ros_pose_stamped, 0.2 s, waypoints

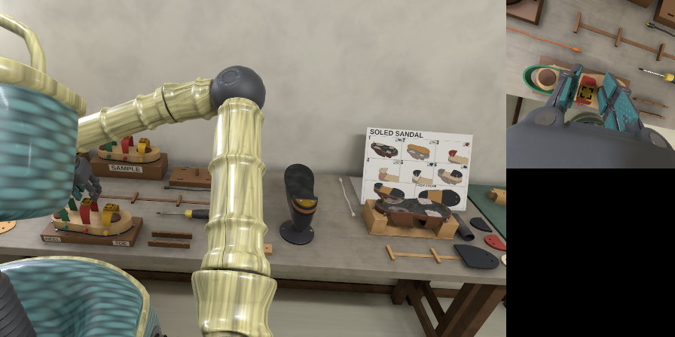R 680 197 157, 40 -3 -91, -8 -100 0, 38. Base. Camera -153 -215 787, 84 -9 -53, -6 -100 7
pose: {position: {x: 0.6799, y: 0.1970, z: 0.1571}, orientation: {x: 0.978, y: -0.038, z: 0.206, w: 0.009}}
gripper: {position: 0.0379}
base: {forward: 0.0000, left: 0.0000, turn_left: 0.000}

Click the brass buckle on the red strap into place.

pose: {position: {x: 0.6808, y: 0.1970, z: 0.1645}, orientation: {x: 0.977, y: -0.045, z: 0.207, w: 0.009}}
base: {forward: 0.0001, left: 0.0000, turn_left: 0.000}
